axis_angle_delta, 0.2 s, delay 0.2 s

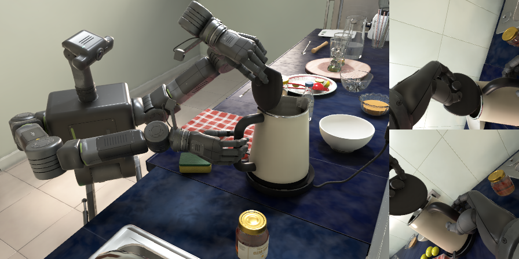R 459 414 173, -22 97 -14, 97 23 0, 37, tips 15 19 124, 21 71 126, 4 72 125, -12 72 122, -28 74 109. L 451 465 335, 10 61 -79, -95 -18 -26, 22, tips 15 -21 124, 15 -73 126, 6 -43 74, -10 -40 66, -22 -39 60. Camera 1199 135 654, -85 18 -50, 24 97 -5

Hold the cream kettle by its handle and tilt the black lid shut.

right position: 0.1 0.2 0.0; rotation: -0.36 -0.18 -0.92 0.1; gripper: 2.2; thumb: 0.0 0.7 0.0; index: 0.0 -1.0 0.0; middle: 0.0 -0.8 0.0; ring: 0.0 -0.8 0.0; little: 0.0 -0.8 0.0
left position: 0.1 0.5 -0.4; rotation: 0.97 0.24 0.00 0.7; gripper: 1.2; thumb: 0.0 -0.6 0.0; index: 0.0 1.0 0.0; middle: 0.0 0.0 0.1; ring: -0.1 0.0 0.0; little: 0.0 0.1 0.0
